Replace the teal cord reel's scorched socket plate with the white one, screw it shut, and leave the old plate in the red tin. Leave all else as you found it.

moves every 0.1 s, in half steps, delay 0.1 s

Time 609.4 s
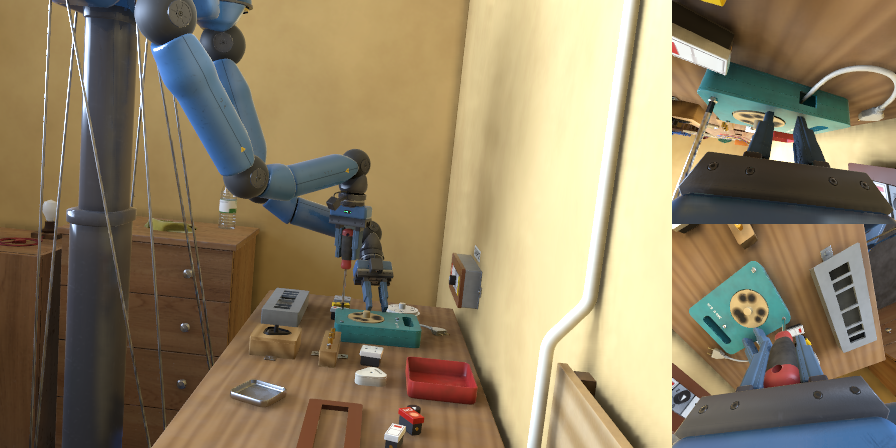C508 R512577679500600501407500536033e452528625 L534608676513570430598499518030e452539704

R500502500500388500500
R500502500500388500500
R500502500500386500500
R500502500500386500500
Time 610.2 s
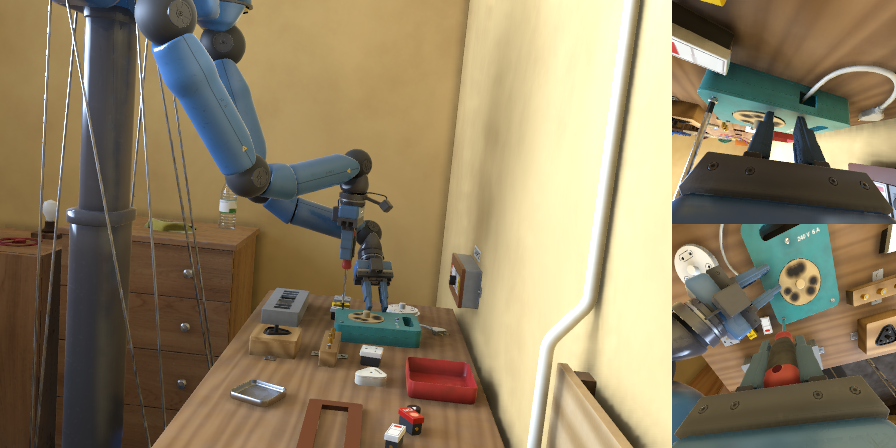C508 R512577678499600500491500400033e453527625 L534608676513570430598499518030e452539704

R500502500500396500500
R500502500500434500500
hold
hold
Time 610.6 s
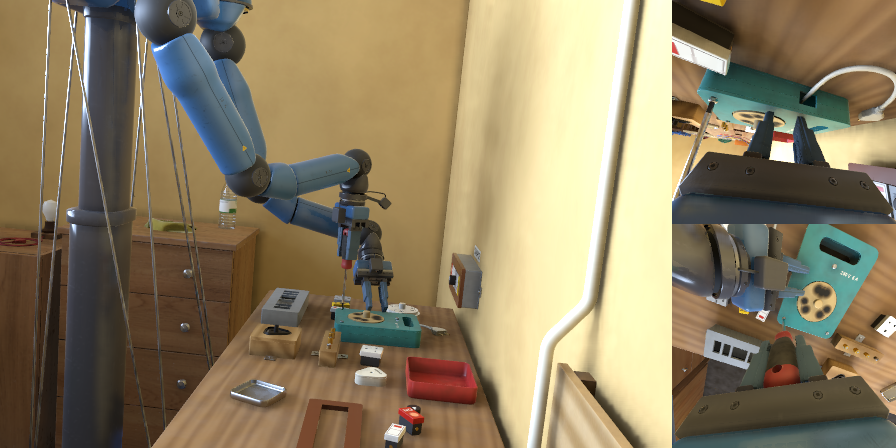C508 R512577678499600500550500413033e453527626 L534608676513570430598499518030e452539704

hold
R500498500
R500496500500508500500
R500496500500548500500
R500496500500592500500
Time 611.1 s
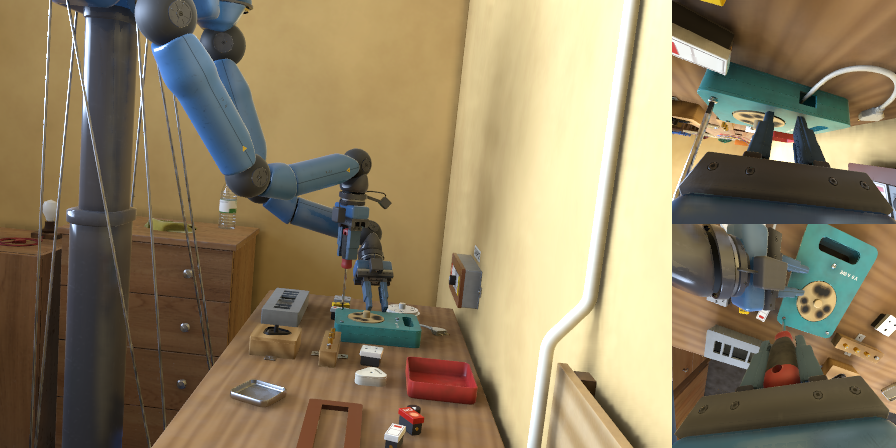C508 R512577678499600500543500410033e453527626 L534608676513570430598499518030e452539704

R500498500500610500500
R501498502500612500500
R501498502500612500500
R500498500500614500500
